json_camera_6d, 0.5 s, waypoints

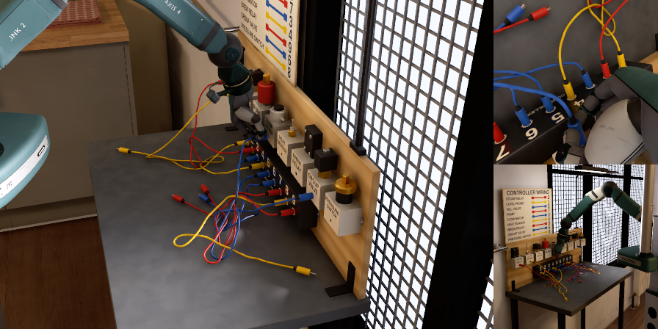R 37 -54 1409, 62 78 5, -30 17 94, 0, tips 19 35 105, 19 56 108, 7 45 63. Base. Camera 808, 0 -87 -50
{"arm": {"position": [0.037, -0.054, 1.409], "rotation": [-0.725, 0.601, -0.336, -0.295, 0.170, 0.940], "gripper": 0.000, "thumb": [0.019, 0.035, 0.105], "index": [0.019, 0.056, 0.108], "middle": [0.007, 0.045, 0.063]}, "base": [0.000, 0.000, 0.000]}

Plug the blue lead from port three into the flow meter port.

{"arm": {"position": [0.051, -0.057, 1.412], "rotation": [-0.715, 0.597, -0.363, -0.319, 0.184, 0.930], "gripper": 0.000, "thumb": [0.020, 0.053, 0.096], "index": [0.023, 0.038, 0.094], "middle": [0.007, 0.045, 0.063]}, "base": [0.000, 0.000, 0.000]}
